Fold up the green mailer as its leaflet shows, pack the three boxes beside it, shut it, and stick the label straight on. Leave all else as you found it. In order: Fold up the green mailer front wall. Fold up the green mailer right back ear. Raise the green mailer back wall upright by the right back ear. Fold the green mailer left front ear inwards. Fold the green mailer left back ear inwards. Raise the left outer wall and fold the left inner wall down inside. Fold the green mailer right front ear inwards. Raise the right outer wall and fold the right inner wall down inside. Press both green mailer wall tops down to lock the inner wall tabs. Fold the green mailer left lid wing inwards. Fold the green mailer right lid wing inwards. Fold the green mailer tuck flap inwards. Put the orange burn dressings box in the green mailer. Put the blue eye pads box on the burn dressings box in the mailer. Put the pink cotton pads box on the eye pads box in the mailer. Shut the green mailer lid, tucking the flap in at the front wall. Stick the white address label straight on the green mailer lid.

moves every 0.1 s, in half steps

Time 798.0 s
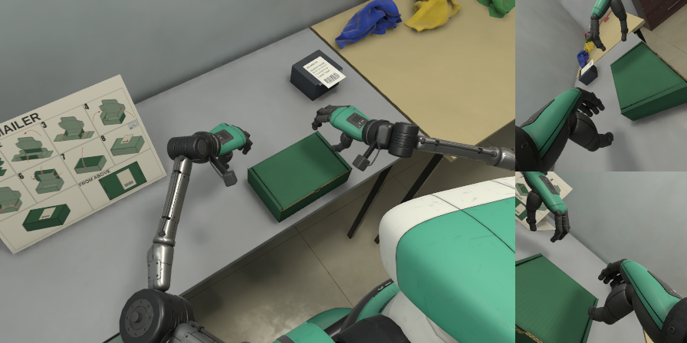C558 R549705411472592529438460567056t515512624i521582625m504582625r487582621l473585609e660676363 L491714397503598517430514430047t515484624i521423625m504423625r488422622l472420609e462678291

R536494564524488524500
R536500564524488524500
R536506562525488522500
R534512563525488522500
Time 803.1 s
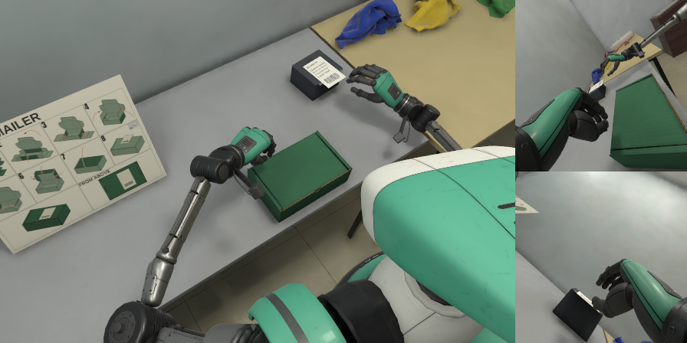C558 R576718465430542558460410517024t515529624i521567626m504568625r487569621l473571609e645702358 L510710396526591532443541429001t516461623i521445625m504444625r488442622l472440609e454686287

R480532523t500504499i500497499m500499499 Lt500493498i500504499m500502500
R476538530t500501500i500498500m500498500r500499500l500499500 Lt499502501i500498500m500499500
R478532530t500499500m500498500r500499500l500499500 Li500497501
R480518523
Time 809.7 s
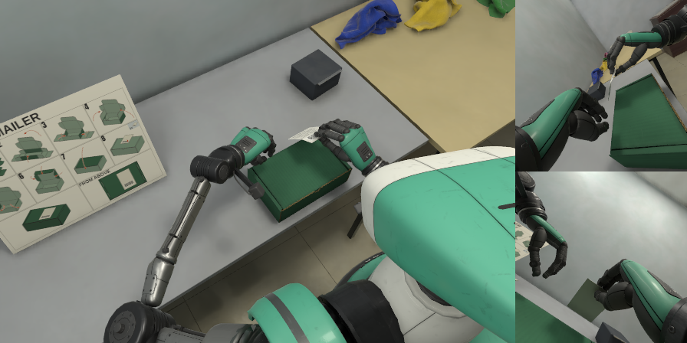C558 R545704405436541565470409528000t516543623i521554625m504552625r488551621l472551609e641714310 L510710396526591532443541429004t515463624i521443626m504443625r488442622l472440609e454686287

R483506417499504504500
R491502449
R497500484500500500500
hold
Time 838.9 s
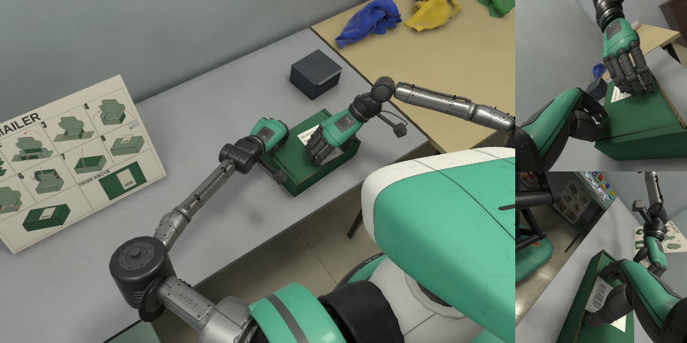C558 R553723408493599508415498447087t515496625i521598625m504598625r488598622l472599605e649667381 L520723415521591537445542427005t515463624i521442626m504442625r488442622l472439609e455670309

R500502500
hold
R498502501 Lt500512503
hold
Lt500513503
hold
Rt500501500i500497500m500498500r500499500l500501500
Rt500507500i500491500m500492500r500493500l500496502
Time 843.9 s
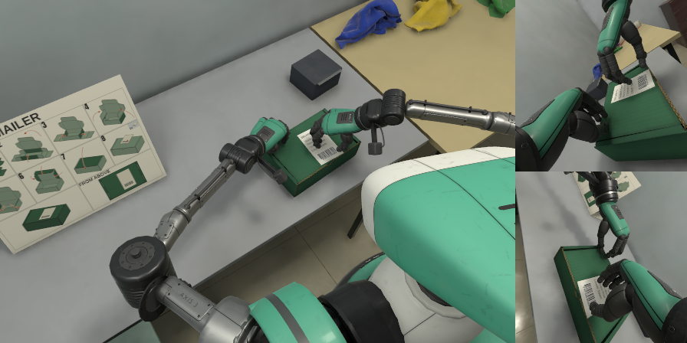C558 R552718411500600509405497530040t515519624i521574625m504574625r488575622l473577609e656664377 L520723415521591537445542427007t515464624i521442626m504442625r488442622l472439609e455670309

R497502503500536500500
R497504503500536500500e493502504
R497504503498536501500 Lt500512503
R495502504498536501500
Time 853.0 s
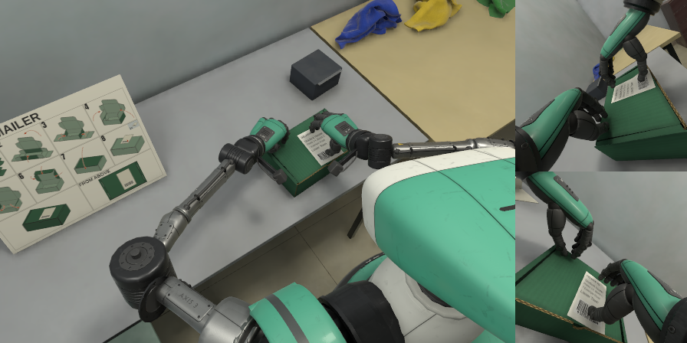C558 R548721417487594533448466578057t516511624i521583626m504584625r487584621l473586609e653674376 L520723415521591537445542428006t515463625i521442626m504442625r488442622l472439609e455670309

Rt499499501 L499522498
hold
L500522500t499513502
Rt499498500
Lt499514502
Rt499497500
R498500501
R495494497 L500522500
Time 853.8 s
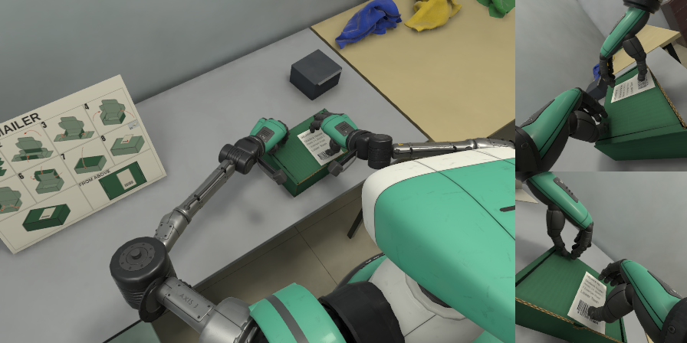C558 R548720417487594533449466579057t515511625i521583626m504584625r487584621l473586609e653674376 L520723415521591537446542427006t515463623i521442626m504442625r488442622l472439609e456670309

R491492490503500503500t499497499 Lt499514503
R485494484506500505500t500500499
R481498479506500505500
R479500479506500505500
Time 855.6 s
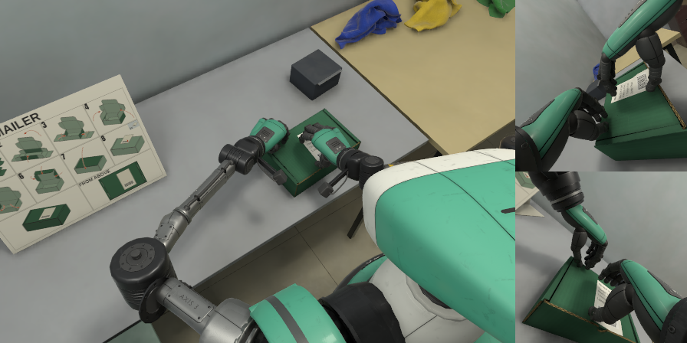C558 R541720408482590540451457575057t515511624i521583626m504584625r487584621l473586609e647681376 L520723414521590537446542428005t515462625i521442626m504442625r488442622l472439609e456670309

R505508511t502498501
R504508511
R505510511 Lt499516502
R505510511t498498500
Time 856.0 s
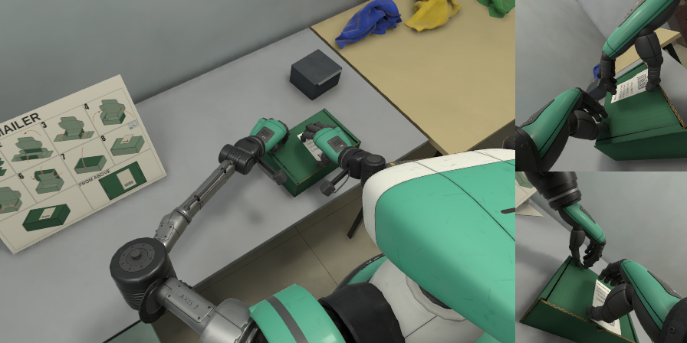C558 R541720409482590540451457575057t519511625i521583626m504584625r487584621l473586609e648680376 L520723414521590537446542428005t515462624i521442626m504442625r488442622l472439609e456670309

R506510513
R506510513t495497500 Lt499517503
R508510512 Lt499517503
Rt494497500
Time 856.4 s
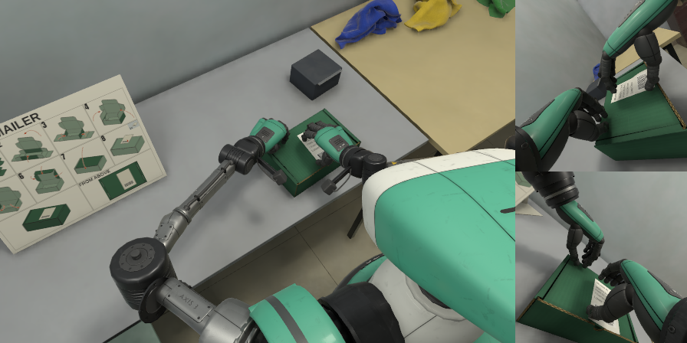C558 R542720409481590540451457575056t519512625i521583626m504584625r487584621l473586609e649680375 L520723415521590537446542428005t515463624i521442626m504442625r488442622l472439609e456670309

R505510509502500499500t493496499
Rt492496499
Rt493495499
Lt499518502
R502504508t495494500
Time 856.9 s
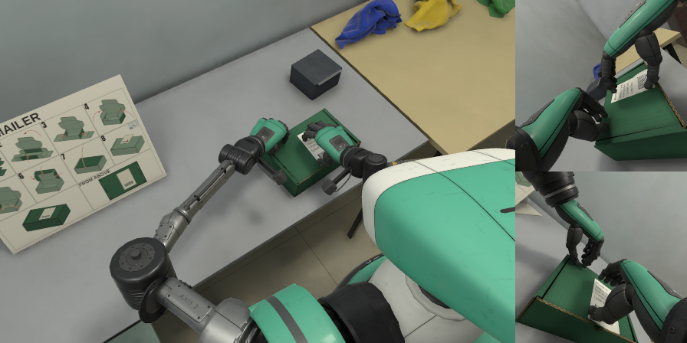C558 R542720410481590540451456575056t515512624i521583626m504584625r487584621l473586609e650680375 L520723415521590537446542428006t515463624i521442626m504442625r488442622l472439609e456670309

R502496508t495494500
R500486506
R499480502
R498484501t503502500
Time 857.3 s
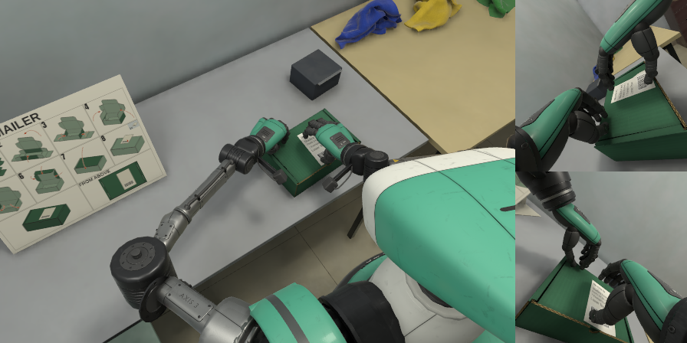C558 R543717410482590541451456575062t511507624i521583626m504584625r487584621l473586609e650679376 L520723415521591537446542428007t515464623i521442626m504442625r488442622l472439609e456670309

Rt504503500 Lt500516504
Rt504503500
hold
hold
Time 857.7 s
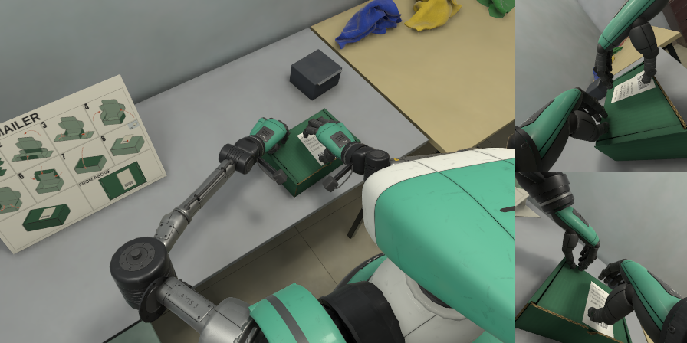C558 R543716410482590541451456575059t515510624i521583626m504584625r487584621l473586609e650679376 L520723415521590537446542428006t515463624i521442626m504442625r488442622l472439609e456670309

Lt499516503
R499502504
R498502507
hold
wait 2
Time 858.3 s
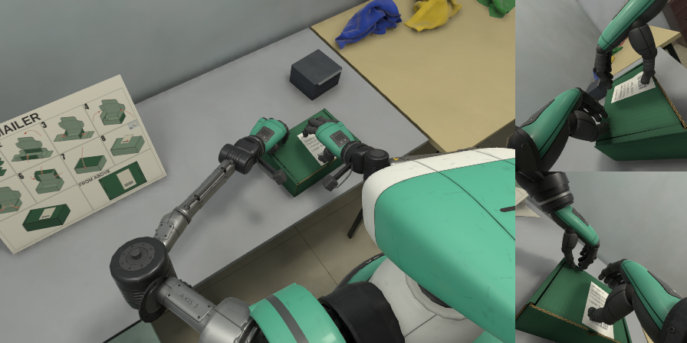C558 R542717410482590541451456575059t515510624i521583626m504584625r487584621l473586609e650679376 L520723415521591537446542428006t515463624i521442626m504442625r488442622l472439609e456670309

R506504505499486496500
R512504507498472492500
R516502510495466491500
R516500510496466493500
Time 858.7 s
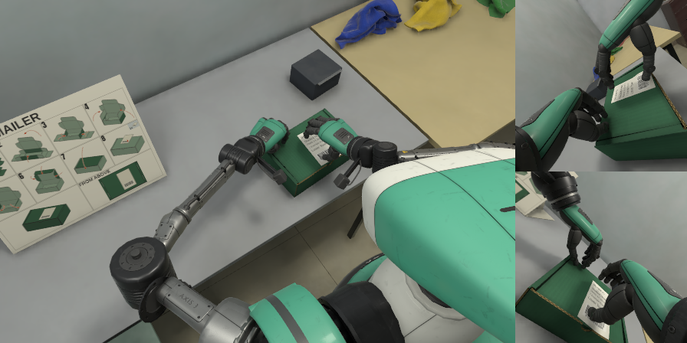C558 R544717411479591536437460566059t515510624i521583626m504584625r487584621l473586609e656673375 L520723415521591537446542428006t515463624i521442626m504442625r488442622l472439609e456670309

R515502508496466493500
R515502508496468493500
R514502510495468491500
R513502509495466491500
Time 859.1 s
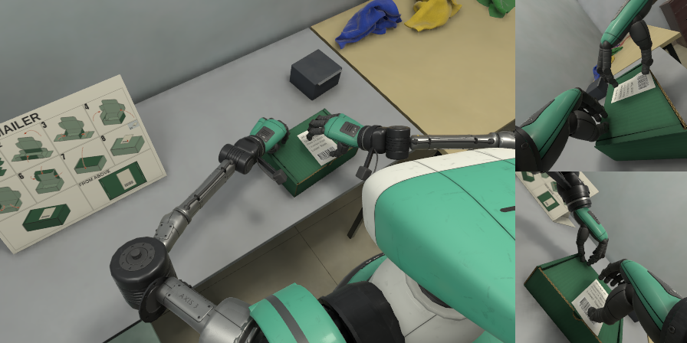C558 R547717412477593528420465549059t515510624i521583626m504584625r487584621l473586609e661665373 L520723415521590537446542428006t515463624i521442626m504442625r488442622l472439609e456670309

R513502509496466493500
R513500509496468493500
R516500510496468493500 Lt498516503
R513502509496468493500
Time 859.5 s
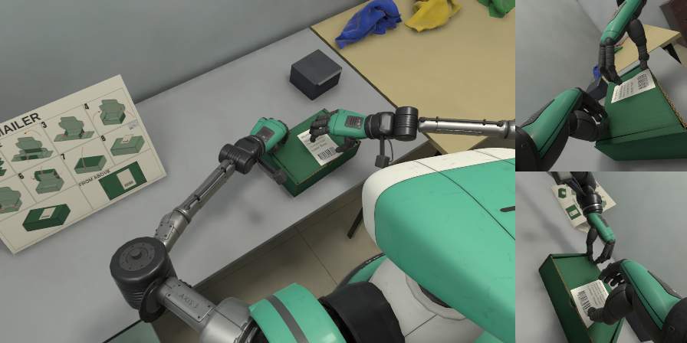C558 R550717412476595519408471528059t515510624i521583626m504584625r487584621l473586609e663659373 L520723415521591537446542428006t515463624i521442626m504442625r488442622l472439609e456670309

R506502506499480496500
hold
R499502502 Lt499516502
hold
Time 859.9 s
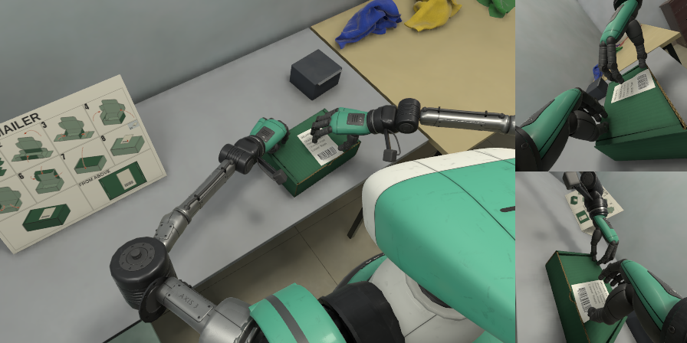C558 R551717413476596517406473519059t515510624i521583626m504584625r487584621l473586609e663658373 L520723415521591537446542428006t515463624i521442626m504442625r488442622l472439609e456670309

hold
Rt500498501i500504501m500495499r500499500
Rt500491501i498511501m500479490r500485496l500495501
Rt500484500i496516499m501467472r501466480l503472494
Rt500482498i495516497m502469458r503460457l507453472
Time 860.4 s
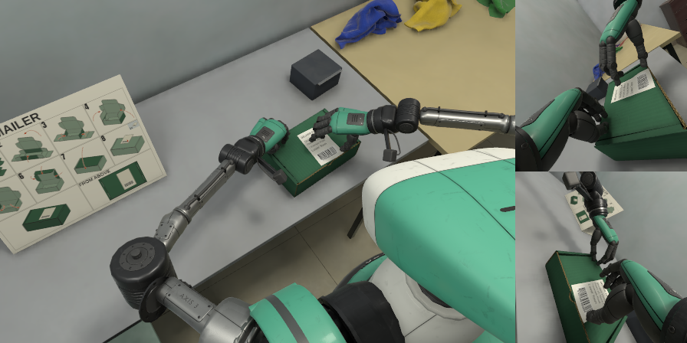C558 R551717413476596517406473519062t515500625i519595626m504560612r487565614l474574610e663658373 L520723415521591537446542428006t515463623i521442626m504442625r488442622l472439609e456670309

Ri496511497m502485465r503476454l505464457
Rm501495480r501492470l502485463
Rm500499492l500499479
Rt500499500m500499497r500501497
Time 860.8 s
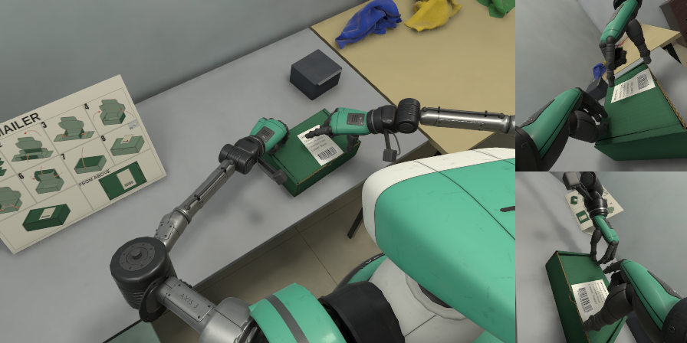C558 R551717413476596517406473519071t515488623i515605623m506544576r490540568l478538564e663658373 L520723415521591537446542428006t515463623i521442626m504442625r488442622l472439609e456670309

Rr500500498l500501497
Rt500504501i500496501l501501498
R501504504498494499500t500512501i500487502r500500499 Lt499516504
R503506503496486495500t500513501i500482496
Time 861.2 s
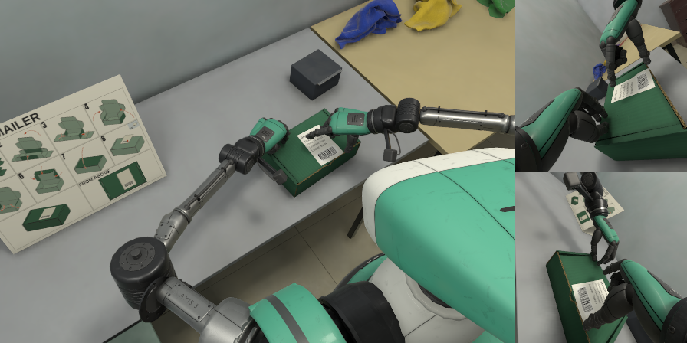C558 R551717413476596516405473518063t515493624i515600625m506544575r490540566l479539560e663658373 L520723415521591537446542428006t515463624i521442626m504442625r488442622l472439609e456670309

R506506505498482494500t500511499i500485493
R504506505499480496500t500510493i500488485
R504506505496480495500t501512485i500496492
R503508503496480495500t501510485i501497493e490500509 L500524500
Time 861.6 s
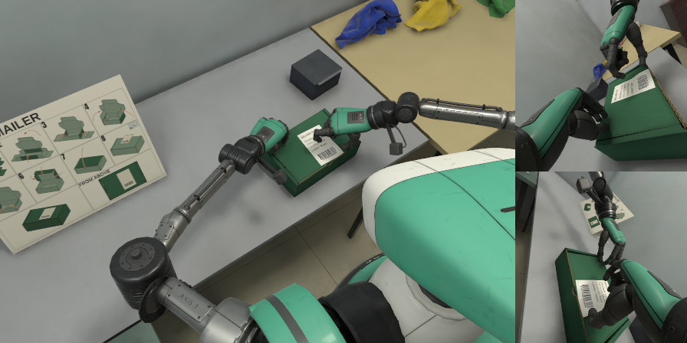C558 R552718413477597512403476506039t515508620i515580613m506544575r490540566l479539560e661658374 L520723415521590537446542428006t515463625i521442626m504442625r488442622l472439609e456670309

R503508503499480496500t500506496i501497499e490498509 Lt499516502
R504506505499480496500t499498501i500499498
R506506505496480495500t499501499i500498499
R505508503496480495500t500508496i501493498m500500497r500500498l500500498 Lt498516502
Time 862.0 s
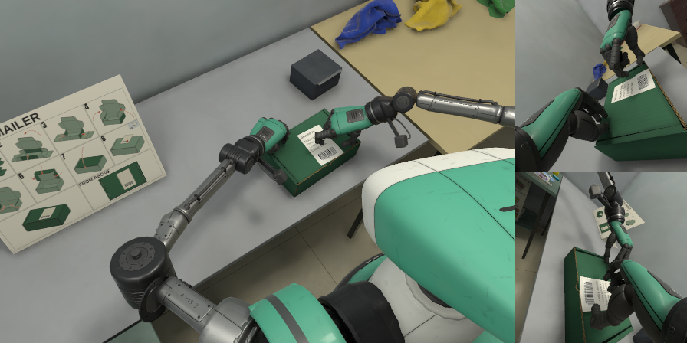C558 R554719413479598506403480489032t515514611i516578609m506544575r490540566l479539560e659659376 L520723415521591537445542428006t515464624i521442626m504442625r488442622l472439609e456670309

R503508503498480494500t501515495i502487497r500500497l500500497 L499524498
R504508505498480494500t500496499i500503499m500499500r500500499l500500499
R506508505498482494500t500494499i499505500m500500502r500500502l500500502
R503506503498482494500i499507500m500500502l500500502
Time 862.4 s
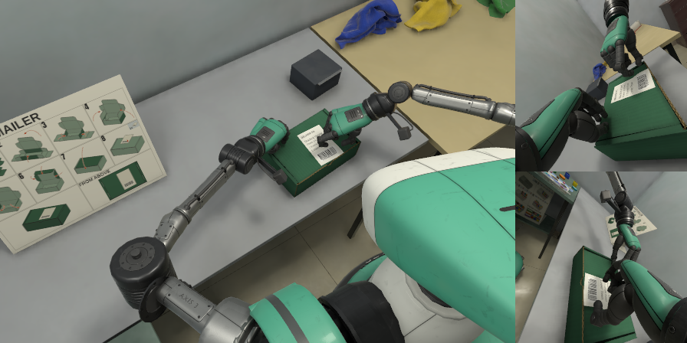C558 R555720412482598502405483475027t516518608i516575608m506543573r490540565l479539558e656660378 L520723415521591537445542428006t515464624i521442626m504442625r488442622l472439609e456670309

R503506503498480494500
R503506503496480495500
R506508505496480495500
R503508503498480494500
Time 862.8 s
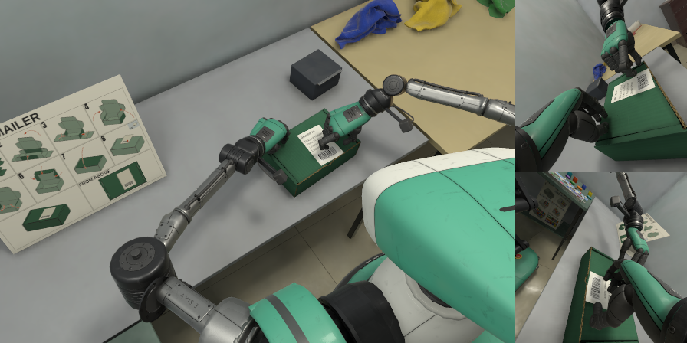C558 R556721412485599498409485461029t516516607i516577608m506544574r490540566l478539559e652662381 L520723415521591537445542428006t515463624i521442626m504442625r488442622l472439609e456670309

R503508503498482494500
R503508503499482496500 Lt499515503
R503510503499486496500
R501514502497492497500
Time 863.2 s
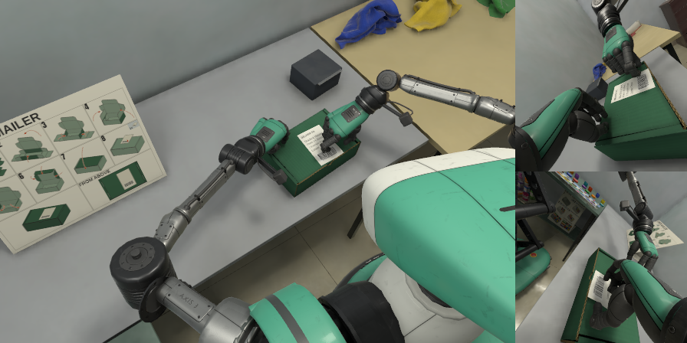C558 R557723412489599495414488450029t516516607i516577608m506544574r490540566l478539559e648663383 L520723415521591537445542428006t515463624i521442626m504442625r488442622l472439609e456670309

R499516502
R498518501500500500500
R498514501
hold
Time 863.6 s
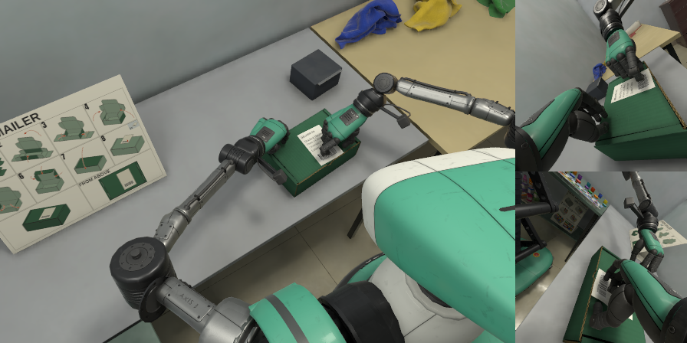C558 R557726412489599495415488449029t516516607i516577608m506544574r490540566l478539559e647664383 L520723415521591537445542428006t515463624i521442626m504442625r488442622l472439609e455670309

hold
R499504502
R499508502
R499508502
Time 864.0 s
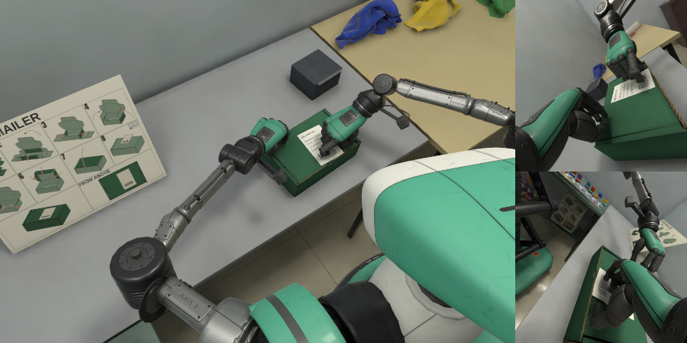C558 R557727412489599495415488449029t516516607i516577608m506544574r490540566l478539559e647665383 L520723415521591537445542428006t515463624i521442626m504442625r488442622l472439609e455670309

R499508502
R496506501 L500524500
R496506499
R493506498498498501500
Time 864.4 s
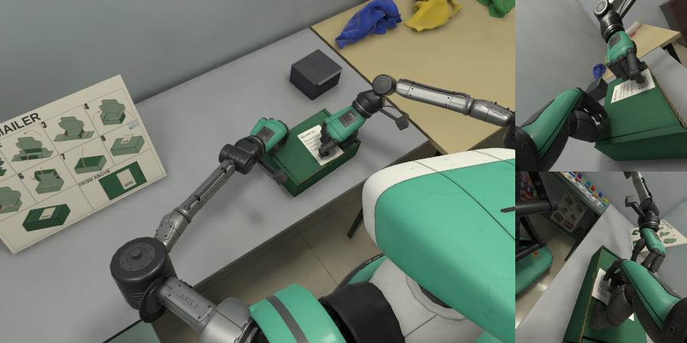C558 R556727412489599495415488449029t516516607i516577608m506544574r490540566l478539559e647665383 L520723415521591537446542428006t515463624i521442626m504442625r488442622l472439609e456670309

R493506498 Lt500515504
R493506498
R495506497
R496506499t501499500
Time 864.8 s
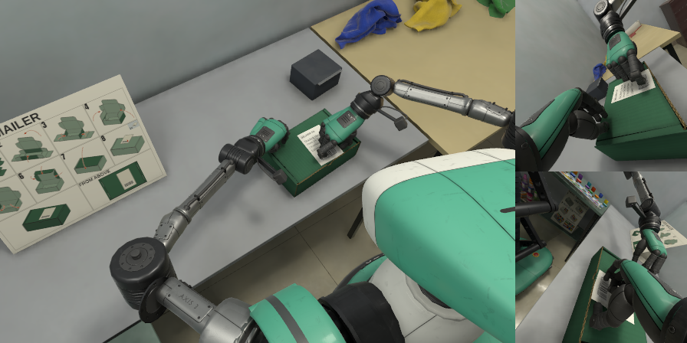C558 R555727411489599495415488448029t515516607i516577608m506544574r490540566l478539559e646665384 L520723415521590537446542428006t515463625i521442626m504442625r488442622l472439609e456670309

Lt499516502
L500526500
hold
Lt499516502
hold
R498506499
hold
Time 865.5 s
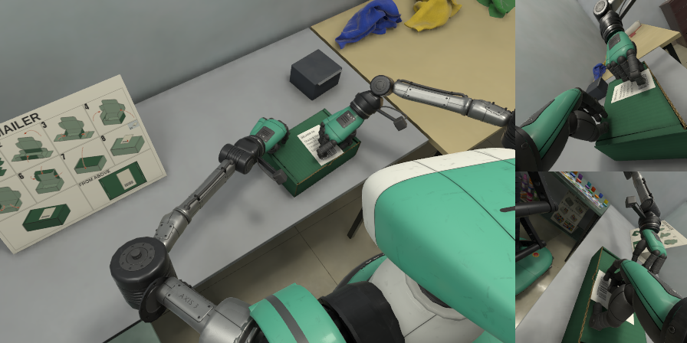C558 R555727411489599495415488448030t516516607i516577608m506544574r490540566l478539559e646665384 L520723415521591537446542428006t515463624i521442626m504442625r488442622l472439609e456670309

R496506499t500500499
R496502499495500506500
R498500499492500509500t500501499
R498496501493500511500
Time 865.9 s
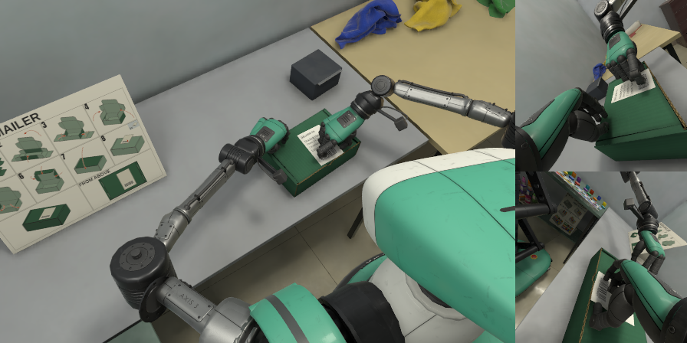C558 R555727411486599493416484448030t516516607i516577608m506544574r490540566l478539559e646666383 L520723415521591537445542428006t515464624i521442626m504442625r488442622l472439609e456670309

R498494501493500511500e504498499 L499524498
R496494501493500511500
R497494503493500511500t500499500
R499494502493500511500
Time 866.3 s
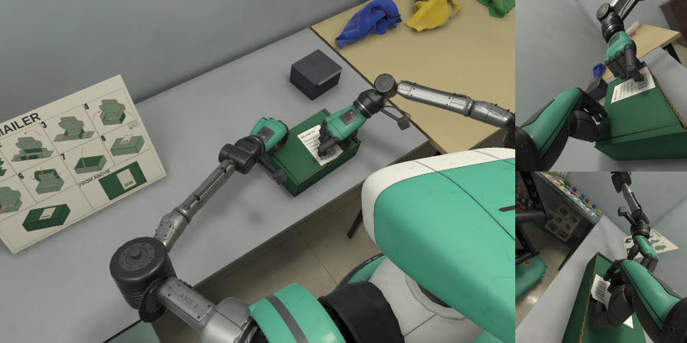C558 R554725410478597488418475449029t516517607i516577608m506544574r490540566l478539559e647666383 L520723415521591537445542428006t515463624i521442626m504442625r488442622l472439609e455670309

R501494502493500511500
R499494502493500511500
R499494502494500508500
hold
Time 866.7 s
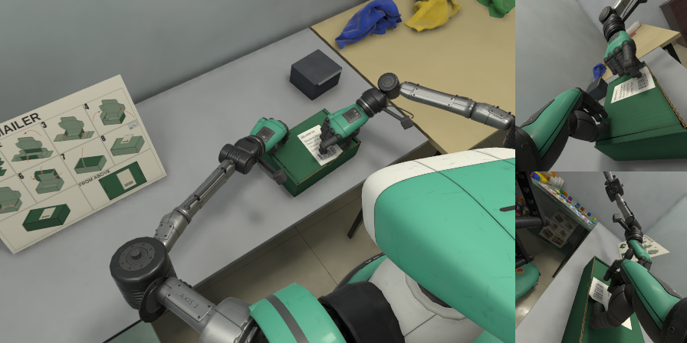C558 R554723410471594484420467450029t516516607i516577608m506544574r490540566l478539559e648667382 L520723415521591537445542428006t515463624i521442626m504442625r488442622l472439609e455670309

hold
hold
R498500501495500506500
R498498501491500513500
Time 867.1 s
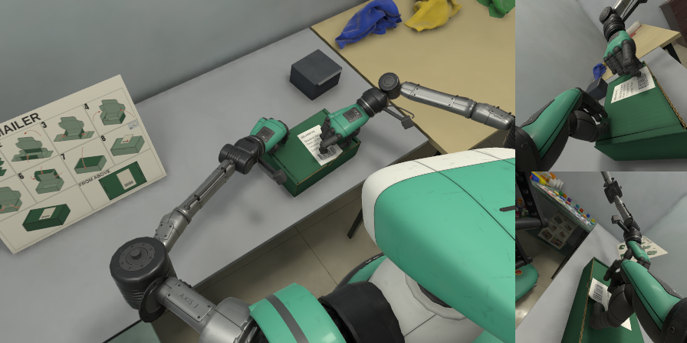C558 R554723410470594483420466451029t516516607i516577608m506544574r490540566l478539559e648667382 L520723415521591537445542428006t515463624i521442626m504442625r488442622l472439609e455670309

R498498501490500516500
R498498501490500514500
R498500501491500513500
R496500501493500511500 Lt499516503
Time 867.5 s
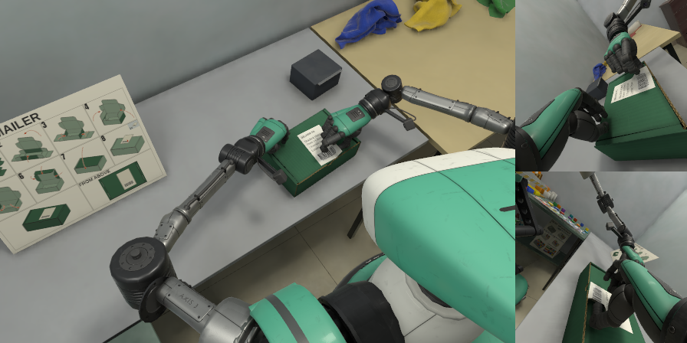C558 R553722410459588476425453454029t516516607i516577608m506544574r490540566l478539559e648670381 L520723415521591537445542428006t515463624i521442626m504442625r488442622l472439609e455670309

R496500501494500508500
R496500501494500508500
R498502501494500508500
R498504499495500506500
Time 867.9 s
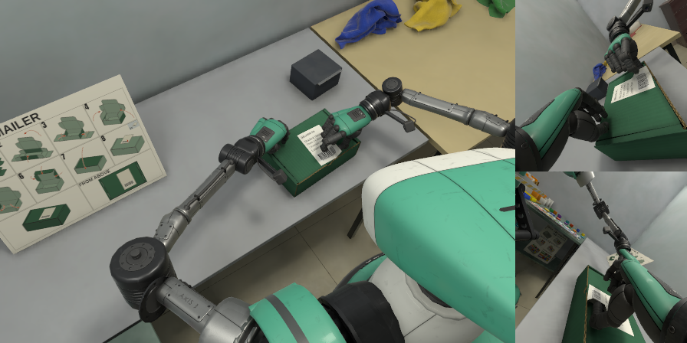C558 R552721409454585473428447456029t516516607i516577608m506544574r490540566l478539559e647672381 L520723415521591537445542428006t515463624i521442626m504442625r488442622l472439609e455670309

R496502499497500505500
R496502501497500505500
R496504501497500503500
hold
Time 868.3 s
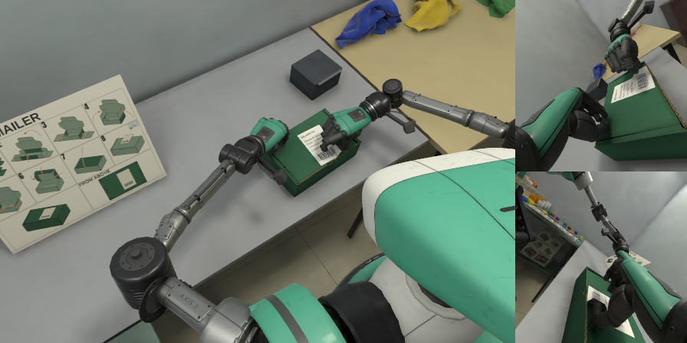C558 R552721409451582472430443457030t516516607i516577608m506544574r490540566l478539559e647673380 L520723415521591537445542428006t515463624i521442626m504442625r488442622l472439609e455670309

hold
R498506501503500495500
R496506499505500490500
R496506499507500488500
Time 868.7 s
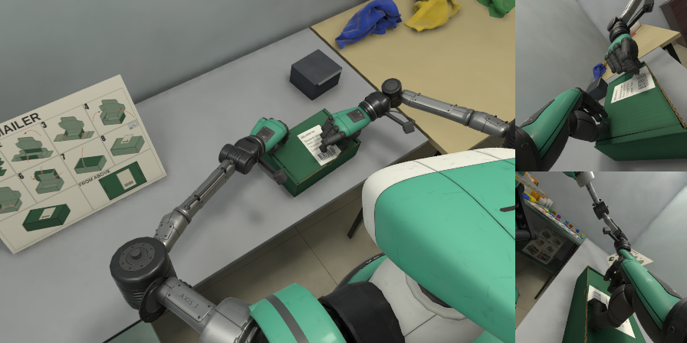C558 R552722409454585474428447456030t516516607i516577608m506544574r490540566l478539559e647672381 L520723415521591537445542428006t515463624i521442626m504442625r488442622l472439609e455670309

R496504499507500488500
R496502501504502493500
hold
R501500504500500500500
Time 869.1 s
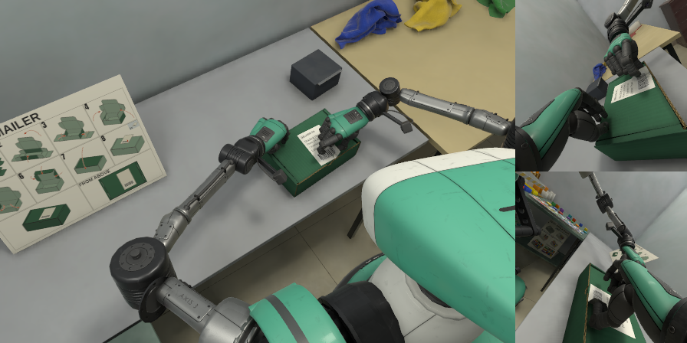C558 R551722408459588477424453454029t516516607i516577608m506544574r490540566l478539559e648671381 L520723415521591537445542428006t515463624i521442626m504442625r488442622l472439609e455670309

hold
Rt500502500i500497500
R499502504t501508499i501492500
R501504504t501512499i501488500
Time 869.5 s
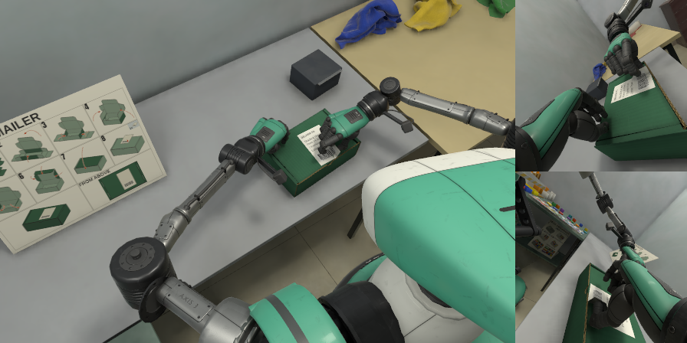C558 R551722408459588477425453454025t516519607i516574608m506544574r490540566l478539559e648671381 L520723415521591537445542428006t515463624i521442626m504442625r488442622l472439609e455670309

R504504505t501511500i501488500
R504504505499500498500t501507500i501495500
R504504505i501496500 Lt499517503
R504504505t500502500i500499500
